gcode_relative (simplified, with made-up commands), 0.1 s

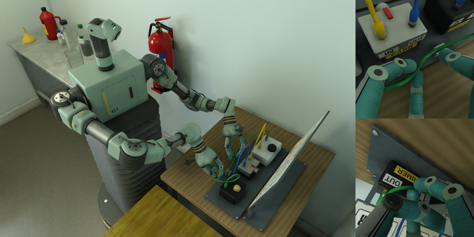R 534 182 860, 58 14 -80, -26 97 -2, 15, tips 0 28 103, 9 2 145, -8 2 145. L 505 333 859, 65 -36 -67, 4 -86 50, 25, tips 0 45 147, 8 -1 145, -9 -1 145. Base. Camera 1003 -361 1890, -58 43 -69, 63 78 -4

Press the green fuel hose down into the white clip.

T1 G91 G1 X2.2 Y-0.2 Z-1.5 A0.1 B0.0 C-0.6 S0.0
T2 G91 G1 X2.0 Y0.4 Z-1.3 A-1.1 B0.2 C0.5 S10.3
